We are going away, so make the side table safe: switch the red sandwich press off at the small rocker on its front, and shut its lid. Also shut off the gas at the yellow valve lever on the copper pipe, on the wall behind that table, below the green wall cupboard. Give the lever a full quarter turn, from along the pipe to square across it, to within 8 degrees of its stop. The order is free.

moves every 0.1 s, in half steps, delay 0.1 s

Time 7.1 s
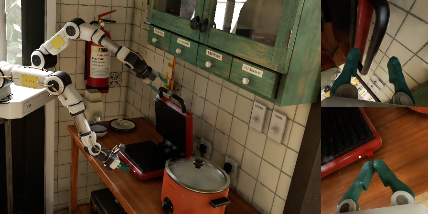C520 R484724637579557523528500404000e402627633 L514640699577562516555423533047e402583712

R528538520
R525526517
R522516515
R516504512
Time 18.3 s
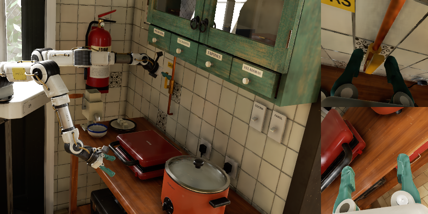C520 R469708612579554528511532406072e393611617 L521644762575550544550500414036e414614699

hold
hold
hold
hold
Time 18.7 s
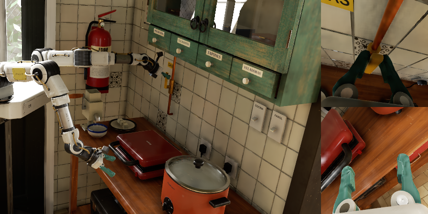C520 R469708612579554528511532406072e393611617 L521644762575550544550500414015e415614699

L496498503
L498498499505504503500
L500498496513510506500
L505498489524518510500
L509500482531522513500
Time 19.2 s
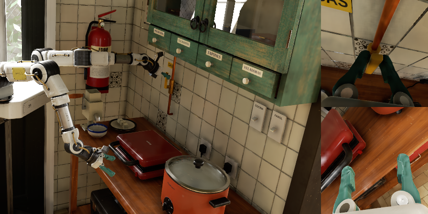C520 R468708612579554528512532406072e393611617 L521644762575550543548505412015e415615699

L511502477535524515500
L515504469536526518500
L518506464536528518500
L518510462537528516500
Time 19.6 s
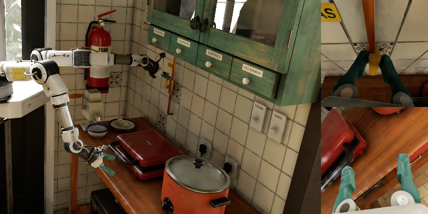C520 R468708613579554528512532406072e393612617 L523644760576548544534528410016e415616699

L517514461535526515500
L517516461535526515500
L517520461534526517500
L515522465532526516500
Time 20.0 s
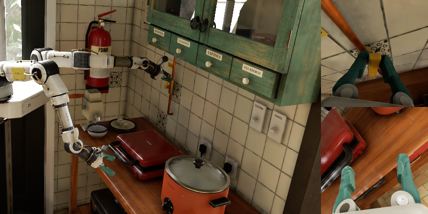C520 R468708613579554528511532406072e393612617 L525645756579544543517552416016e415617698

L514524467532526516500
L514528467532526516500
L511530468534524517500
L510532469534524517500
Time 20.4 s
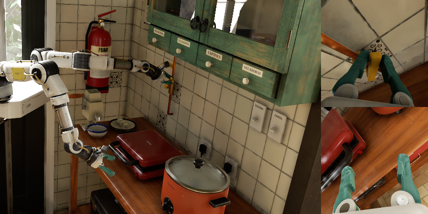C520 R468708612579554528511532406072e393612617 L527648753581542541500570429015e415618698

L509534473535524515500
L506536474535524515500
L503534479535522515500e500522496
R498498499 L501534480537522516500
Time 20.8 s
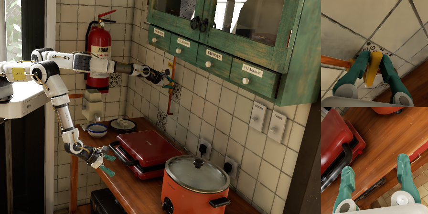C520 R469708612579554528511532406072e393612617 L529652750583540539485584447013e415620698

L499534484538522514500
L496536485540522515500
L495536488539522517500
L492534489537522516500
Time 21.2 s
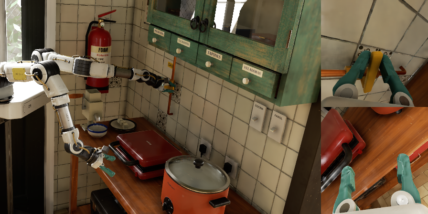C520 R469708612579554528511532406072e393612617 L531657748585537538473592471012e415625697

L491528491531518513500
L488524492523512511531
L488512492506504505500
L488508492495500502500
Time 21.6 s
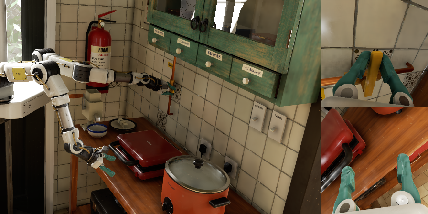C520 R469708612579554528511532406072e393611617 L531660748586536538466593489012e415631697

L488506492491498500500
hold
hold
hold
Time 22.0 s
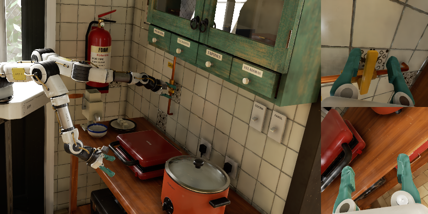C520 R468708612579554528511532406072e393611617 L530661747585537537466593485043e414631696

L496498503
hold
hold
hold
L480492495499500502508
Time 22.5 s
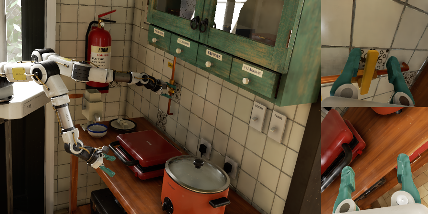C520 R469708612579554528511532406072e393611617 L530661747585537537466593485043e414631696

L462486486498500504523
L436476471496502509500
L416472462493502514529
L407472454493502514500
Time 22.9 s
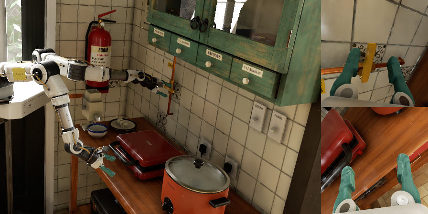C520 R469708612579554528511532406072e393611617 L522658743584541535462591484053e410629690

L409476454492502512500
L429482463
L451488474497500505500
L474494490
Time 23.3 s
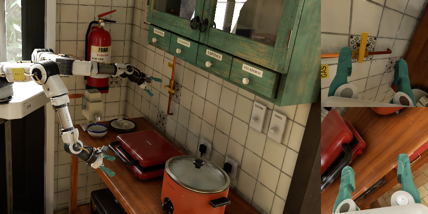C520 R468708612579554528512532406072e393612617 L507654735582548532456588481072e398621680

L488496497
hold
hold
hold
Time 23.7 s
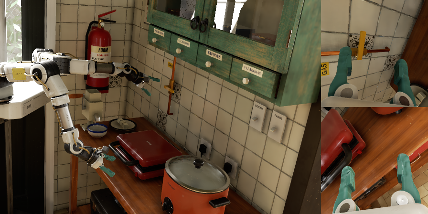C520 R469708612579554528511532406072e393612617 L505653733581549533455587481072e395620678

hold
hold
hold
hold
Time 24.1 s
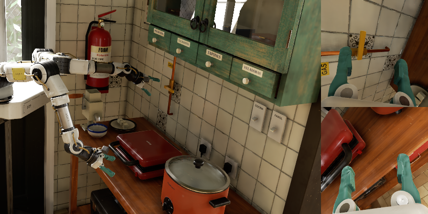C520 R469708612579554528511532406072e393612617 L505653733581549533455587481072e395619678

hold
hold
hold
hold
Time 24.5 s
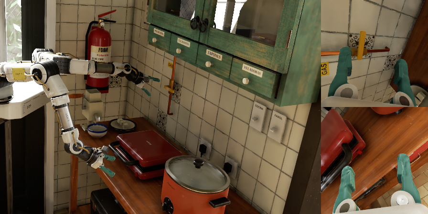C520 R469708612579554528511532406072e393612617 L505653733581549533455587481072e395619678

done
